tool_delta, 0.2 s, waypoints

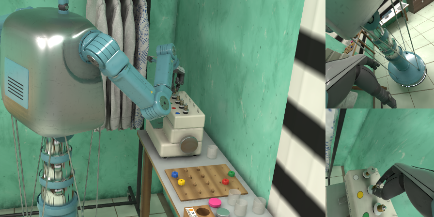R 104 748 1961, 0 100 0, 63 0 78, 2, tips 16 35 124, 16 60 125, 6 44 66. L -458 923 1982, -7 100 6, -62 -9 78, 96, tips 15 12 123, 21 -106 124, 4 -106 125. Base. Camera 1752, 3 40 92, 100 -6 0

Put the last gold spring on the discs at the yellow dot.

R500500510500500500498t501504499i501496499m500500500 L500500500 B500500500
